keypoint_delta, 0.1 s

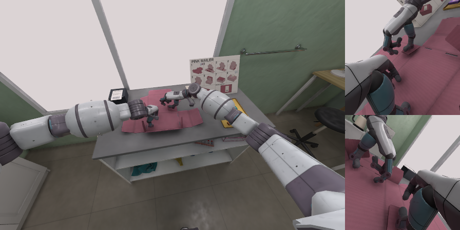R -44 611 631, -40 91 11, -90 -41 14, 9, tips 24 38 133, 26 80 135, 8 54 93. L -126 622 495, 0 100 0, -22 0 -97, 38, tips 22 -18 143, 22 -99 145, 8 -54 93. Base. Head -8 49. Camera 636, 0 75 66, 100 0 0

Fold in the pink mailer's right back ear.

R499505502503501498495497500t500499501i500500500m500500499 L499522499503499511496500482t504497501i500505501m500500500 B500500500
